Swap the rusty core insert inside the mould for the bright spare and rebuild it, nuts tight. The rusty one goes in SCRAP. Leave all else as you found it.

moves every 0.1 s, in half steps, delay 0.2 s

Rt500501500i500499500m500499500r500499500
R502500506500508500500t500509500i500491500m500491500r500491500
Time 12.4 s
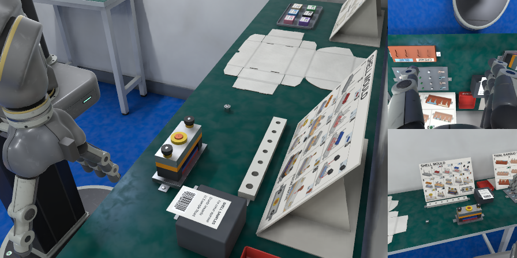C538 R442615351500600500547500588152t500408676i530590678m500590678r470590678e397512432

R508498516500520500500t500512500i500488500m500488500r500488500
R517496530500536500500t500511499i500489499m500489499r500489499
R523496543500554500500t500508499i500490499m500490499r500490499
R528496553500566500500t500507500i500489500m500489500r500489500
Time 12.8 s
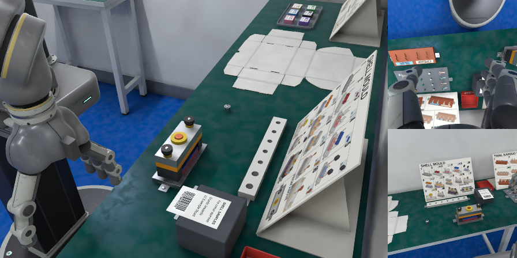C538 R444615354500600500560500580135t500419676i530578678m500578678r470578678e397511434

R532494557500572500500t500506500i500488500m500488500r500488500
R532494559502572500500t500507500i500488500m500488500r500488500
R532496559502572500500t500508499i500488500m500488500r500488500
R532496559500574500500t500508499i500488500m500488500r500488500
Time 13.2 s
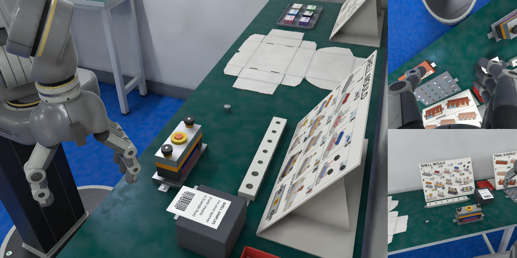C538 R451614367500600500593500538114t500427676i530564678m500564678r470564678e396510441

R532494559500574500500t500509500i500488500m500488500r500488500
R532494557502574500500t500510500i500488500m500488500r500488500
R532496557502574500500t500511500i500488500m500488500r500488500
R532498557500572500500t500511500i500488500m500488500r500488500
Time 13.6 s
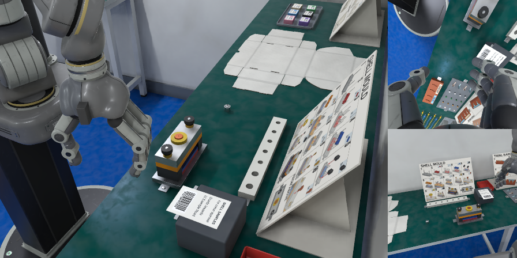C538 R458613379500600500598500482089t500436676i530549678m500549678r470549678e395508447

R532500557500572498500t500511500i500488500m500488500r500488500
R532502557502574498500t500510500i500488500m500488500r500488500
R530502557502574500500t500512500i500495500m500495500r500495500
R530502557500572500500t500512500i500495500m500495500r500495500
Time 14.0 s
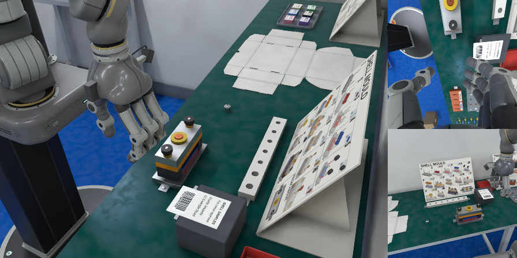C538 R465613392500600500573500432063t500449676i530535678m500535678r470535678e394508451

R532504559500572500500t500512500i500496500m500496500r500496500
R532508557500574500500t500512500
R532510555500574500500t500501500i500499500m500499500r500499500
R530510555500572498500t500511497i500493498m500493498r500493498
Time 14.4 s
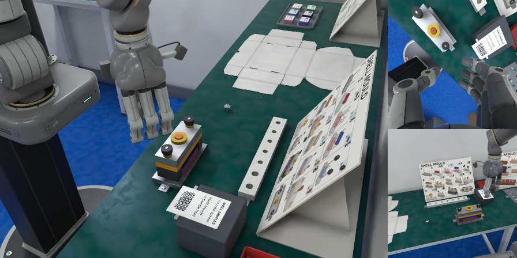C538 R472614405499600500525500403044t500462676i530529678m500529678r470529678e394508453

R528510553500568498500t500505500i500499500m500499500r500499500
R523508543502556498500t500510498i500496499m500496499r500496499
R517506530502538500500t500519494i500492498m500492498r500492498
R508504516500520500500t500500501i500502501m500502501r500502501
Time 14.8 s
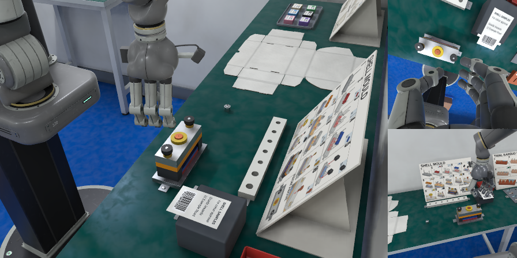C538 R478616416500600500475500403033t500469675i530526677m500526677r470526677e395508454

R502502506500508500500
hold
hold
R500500500500504498500
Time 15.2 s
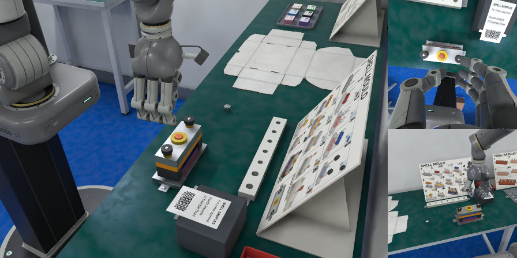C538 R479617418500600500466500406032t500471676i530527678m500527678r470527678e396508454

R500502498500524500500i500501500m500501500r500501500
R500506496500548500500
R500510492498572500500
R498512492498588502500
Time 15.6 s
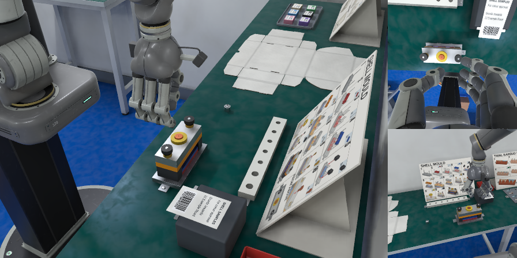C538 R479617418500600500449500414035t500470676i530528678m500528678r470528678e396508454

R498514492498594502500
R500514490498596502500
R500512492498596502500
R500512492500594502500
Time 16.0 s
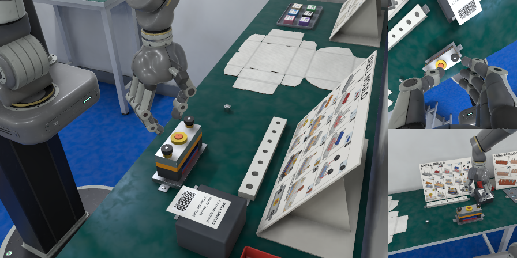C538 R479620416498600499405498468035t500470676i530528678m500528678r470528678e399508452

R500514492500594502500
R500514492500590502500
R500508496500558502500
R500502498500524500500
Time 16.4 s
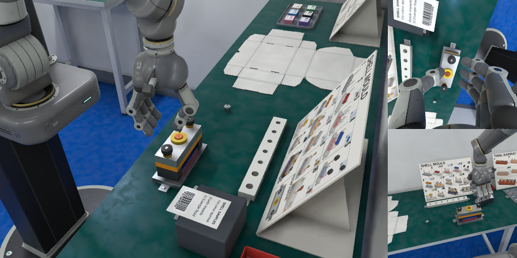C538 R479623414496600501408496538035t500470676i530528678m500528678r470528678e401509450

R500500498500508500500
R498500500500506500500
R500502500500506500500
R500502500500506500500
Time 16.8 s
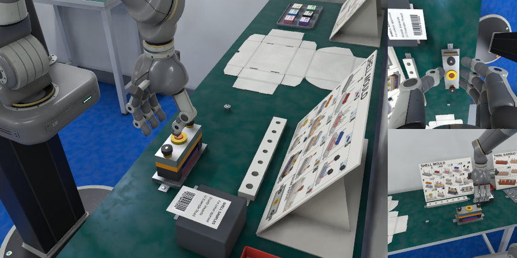C538 R479624414496600502413496550035t500470676i530528678m500528678r470528678e402509450

R500502500500506500500
R500500500500508500500
R500500500500508500500
R500502498500508500500
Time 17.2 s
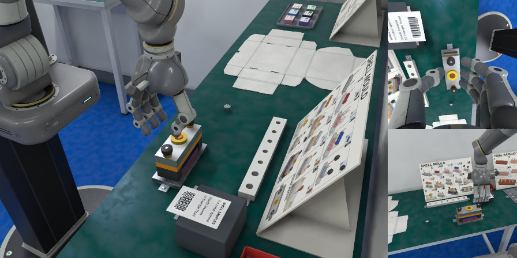C538 R479624414496600502416496555035t500470676i530528678m500528678r470528678e402509450

R500502498500506500500
R500500498500506500500
R498500500500508500500
R498504500502508502500
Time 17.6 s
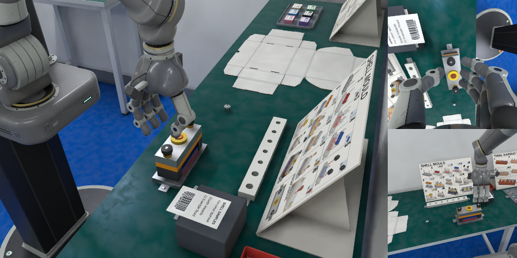C538 R479624414497600502419496559035t500470676i530528678m500528678r470528678e402509450

R500504500502508502500e510502510
R500502498500508500500e511500520
R500498502498506498500e509498522
R500500500500508500500e509500520
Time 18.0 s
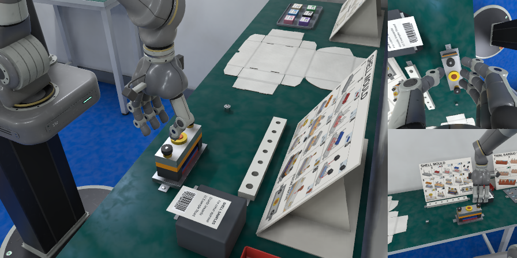C538 R479625414496600504423495564035t500470676i530528678m500528678r470528678e404509451

R500502498500508500500e512502516
R500502498500508500500e510502516
R500500500500508500500e511502518
R500500500500506500500e511504518
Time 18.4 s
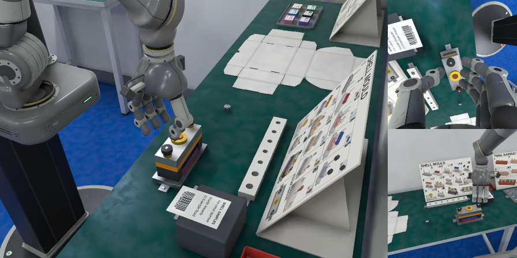C538 R479625413497600504427495568035t500470676i530528678m500528678r470528678e406509455

R500502500500506500500e510502516
R498502500500508500500e510502516
R500500498500508500500e510502516
R500500498500510502500e515504520
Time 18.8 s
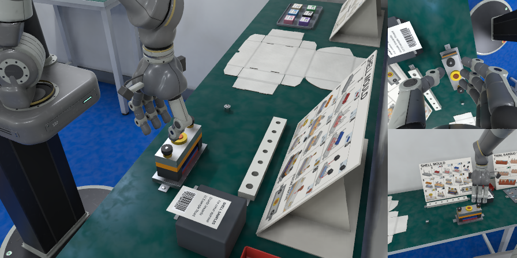C538 R478625413497600504431495572035t500470676i530528678m500528678r470528678e408510459

R500504500500516502500e523508533
R500506500500522500500e531512545
R500504500500526500500e535514549
R500504498500526500500e537516547
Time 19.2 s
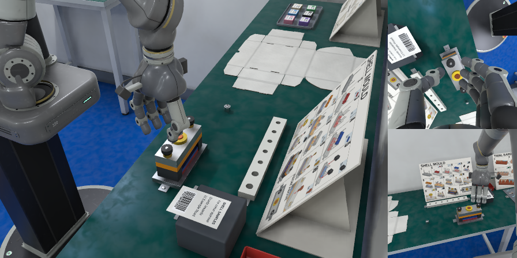C538 R478626413497600505440494580035t500470676i530528678m500528678r470528678e413512466

R500506498500526500500e537520547
R500506498500526500500e539524545
R500504498502528500500e541528547
R498508498502536502500e556542558
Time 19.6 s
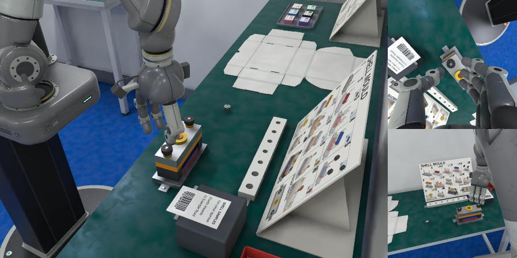C538 R479627413498600505458494590035t500470676i530528678m500528678r470528678e421516476

R498510498502546502500e572558570
R500512500502550500500e578572574
R500512500502548500500e580584568
R500512498502548500500e580594560
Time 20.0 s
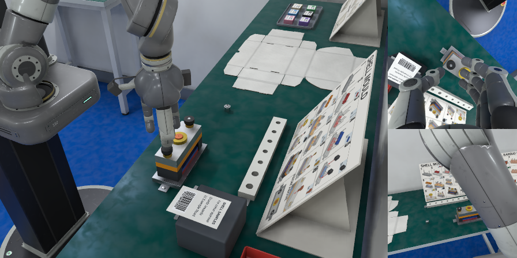C538 R478629413499600507490493599035t500470676i530528678m500528678r470528678e436528491

R500510498502546500500e573596548
R500508498502528500500e545562525
hold
hold
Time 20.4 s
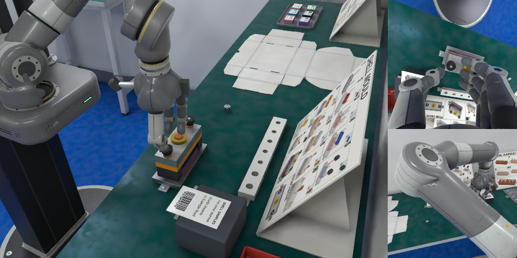C538 R479631413502600508520492598035t500470676i530528678m500528678r470528678e450546501

hold
R500520502e518524507
R498538500e534550513
R500538498e536558513
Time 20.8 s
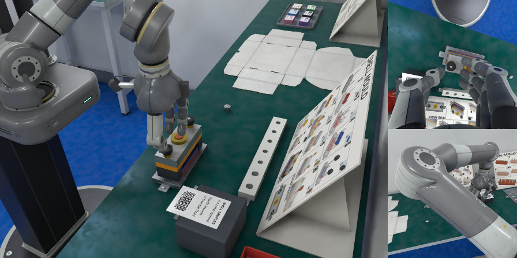C538 R478633413502600508520492598035t500470676i530528678m500528678r470528678e452549501

R498528498t500505500i500495500m500495500r500495500e528552511
R498516500
R500506500500500500500t500505500i500494500m500495500r500495500
Rt500505500i500494500m500494500r500494500
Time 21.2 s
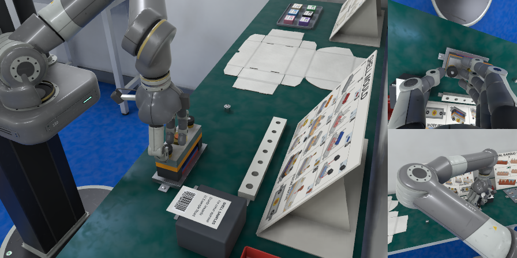C538 R478639412502600508520492598029t500473676i530525678m500525678r470525678e458559503

Rt500505500i500495500m500495500r500495500
Rt500514494i500494497m500493497r500493497
Rt500527487i500488495m500485494r500488495
Rt500531484i500487494m500483493r500487494
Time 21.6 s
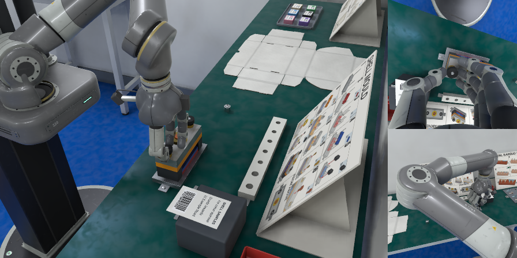C538 R478639412502600508520492598023t500476676i530519678m500522679r470519678e458559503

R500498504500492500500t500526488i500492497r500492497
R502498506500450500500t500525489i500495499m500479493r500495499
R502498506500406500500t500523490i500499500r500499500
R500498506500388500500t500521491i500500501m500480494r500500501
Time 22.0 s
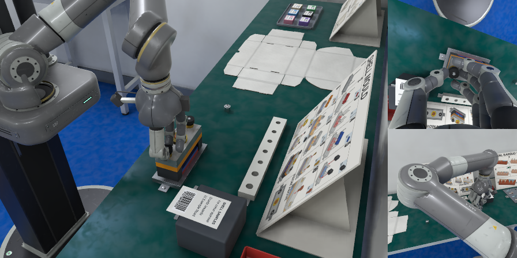C538 R478640412500600508504492600020t500481674i530507673m500524678r470507673e457556502

R500498508500384500500t500519492i500502501m500481494r500502501
R498498508500382500500t500516494i500503502m500483495r500504502e449426474
R496498506500382500500t500514494i500504501m500484495
R496498504500384500500t500513495i500504501m500486495r500504501
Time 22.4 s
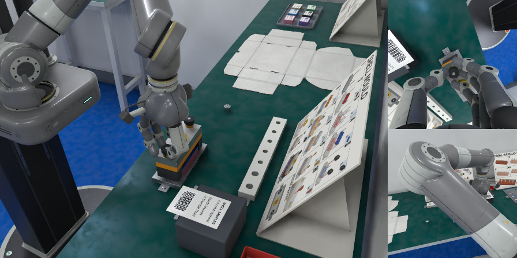C538 R479639412494600506427492567021t500480675i530508674m500524678r470508674e448540495

R496498504500384500500t500512495i500504501m500487496r500504501
R494498502500384498500t500512496
R494498502500384498500t500509496i500501500m500490497r500501500
R494498500498384500500t500503499i500499500m500497499r500499500
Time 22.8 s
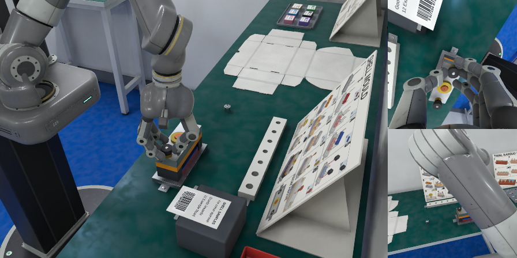C538 R479639413492600499401492486021t500479675i530512675m500523678r470513675e436527488

R494500500498382500500t500501500m500501500
R496500500500382500500t500501500
R496498498500384500500
R496500498500386500500m500499500
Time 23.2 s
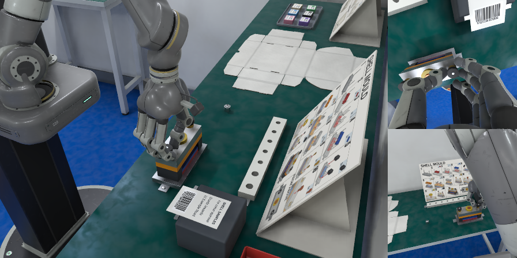C538 R479639413496600493449492414024t500477676i530512675m500524679r470512675e423517477

R496500498500388500500t500503499
R498498498500394500500
R498500498500400500500t500504499
R498500496500404498500
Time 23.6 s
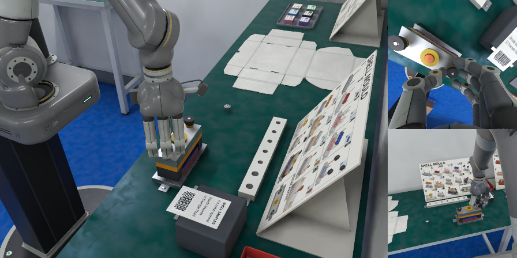C538 R478639413502600493530492405025t500476676i530511675m500525679r470512675e413512466

R500498496500408498500t500505499
R500498496500410500500t500505498
R500500496500412500500m500498500
R500500496500412500500t500506498
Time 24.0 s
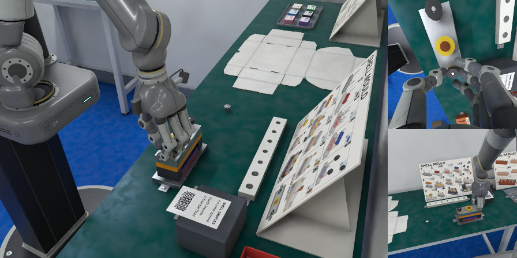C538 R478639413507600496585492447025t500477676i530511675m500525679r470512675e409510460

R502498496500414500500t500506498
R502498498500414500500m500498499
R502500498500414498500t500507498e508504496
R504500498500412498500t500507498
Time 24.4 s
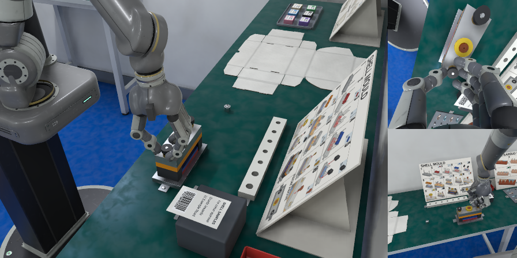C538 R478639413507600501599493510024t500477676i530511675m500524679r470512675e408510457

R504498500500410500500t500507497m500497499
R504498498500410500500
R504500500500410500500
R504498500500408500500t500507497
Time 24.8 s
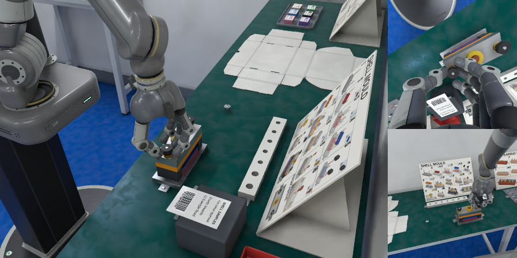C538 R478639412506600506571492570023t500478675i530511675m500525679r470512675e410511456

R504498502500404500500
R504498502500402500500t500508497m500496499
R502498502500408500500t500502498i500505500m500502499r500505500
R502498504500438500500t500499498i500511502m500504499r500511502
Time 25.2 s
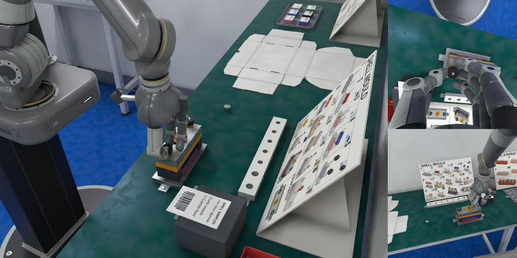C538 R478639412501600508507492599023t500478675i530511675m500525679r470512675e413512453

R502498504500470500500t500498498i500512502r500512502
R500498502500482500500t500498499i500510502r500510502
R500500502500484500500t500498500m500499500
R500500502500486500500t500497500
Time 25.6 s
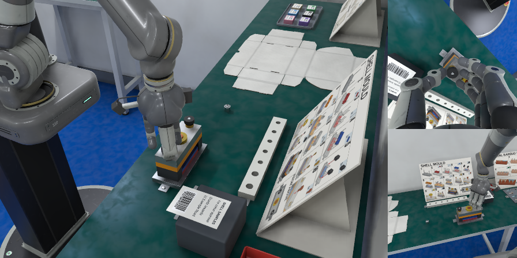C538 R478639412498600507475492596030t500474674i530523677m500528678r470523677e414512452

R500500500500486500500t500497501i500502501r500502501
R500500500500484500500t500497501
R500500500500484500500t500499501
R500500500500486500500t500499501
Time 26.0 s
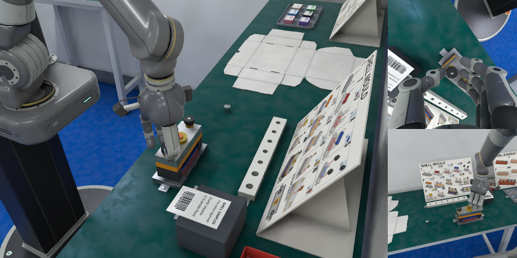C538 R478639413497600507463492593032t500472675i530526678m500527678r470526678e414512452

R500500498500486500500t500500501
R500500500500484500500
R500500500500484500500
R500500500500484500500e493500482
